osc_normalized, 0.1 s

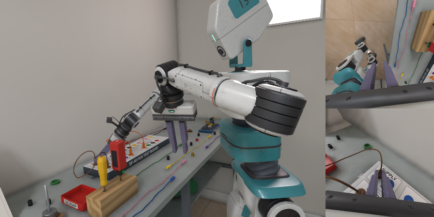R 727 -126 914, 70 4 -71, 6 -100 0, 11. L 347 214 1069, -11 -27 -96, 93 -37 0, 24. Base. Camera 403 911 1324, -1 -99 -17, -100 2 -6

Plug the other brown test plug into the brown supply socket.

[0.000, 0.000, 0.000, -0.001, 0.004, 0.000, 0.63, 0.000, 0.000, 0.000, 0.000, 0.000, 0.000, 0.63, 0.000, 0.000, 0.000]
